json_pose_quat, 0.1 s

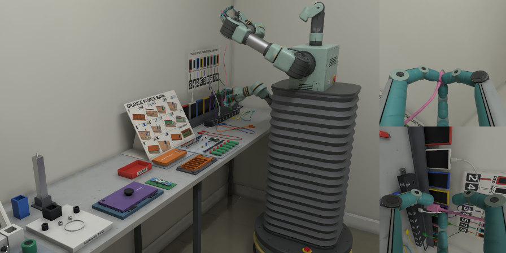R 548 -26 192, 94 1 -35, 31 -50 81, 36, tips 0 -26 132, 23 13 133, -22 13 133. L 561 -24 689, 91 0 42, -42 0 91, 9, tips 0 6 132, 14 -7 132, -14 -8 132. Base. Camera -454 1933 679, 51 -81 -29, -84 -54 0
{"right": {"position": [0.548, -0.026, 0.192], "rotation": [0.283, 0.709, 0.414, 0.496], "gripper": 0.036, "thumb": [0.000, -0.026, 0.132], "index": [0.023, 0.013, 0.133], "middle": [-0.022, 0.013, 0.133]}, "left": {"position": [0.561, -0.024, 0.689], "rotation": [0.597, 0.379, 0.380, 0.596], "gripper": 0.009, "thumb": [0.000, 0.006, 0.132], "index": [0.014, -0.007, 0.132], "middle": [-0.014, -0.008, 0.132]}, "base": [0.000, 0.000, 0.000]}

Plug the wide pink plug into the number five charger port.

{"right": {"position": [0.548, -0.025, 0.192], "gripper": 0.037, "index": [0.022, 0.013, 0.133], "middle": [-0.023, 0.013, 0.132]}, "left": {"gripper": 0.000, "thumb": [0.000, -0.004, 0.124], "index": [-0.013, 0.003, 0.107], "middle": [0.013, 0.002, 0.108]}}
